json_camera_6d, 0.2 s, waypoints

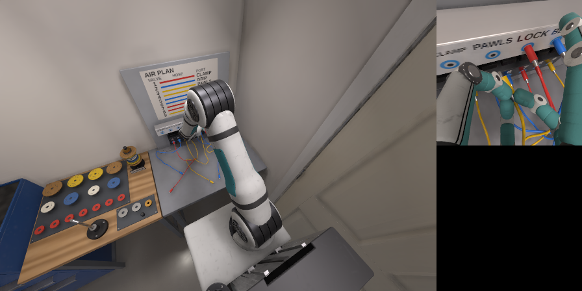R -147 -119 992, 4 -21 98, 73 67 12, 7, tips 0 -9 128, 89 -29 145, 9 9 133, -10 9 132, -98 -32 141. Base. Camera 880, 0 -64 -77
{"arm": {"position": [-0.147, -0.119, 0.992], "rotation": [0.681, -0.709, -0.185, 0.731, 0.672, 0.116], "gripper": 0.007, "thumb": [0.000, -0.009, 0.128], "index": [0.089, -0.029, 0.145], "middle": [0.009, 0.009, 0.133], "ring": [-0.010, 0.009, 0.132], "little": [-0.098, -0.032, 0.141]}, "base": [0.000, 0.000, 0.000]}

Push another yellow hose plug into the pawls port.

{"arm": {"position": [-0.151, -0.128, 0.996], "rotation": [0.681, -0.709, -0.184, 0.731, 0.673, 0.115], "gripper": 0.000, "thumb": [0.000, -0.008, 0.129], "index": [0.090, -0.029, 0.145], "middle": [0.004, 0.006, 0.129], "ring": [-0.004, 0.006, 0.128], "little": [-0.100, -0.033, 0.140]}, "base": [0.000, 0.000, 0.000]}
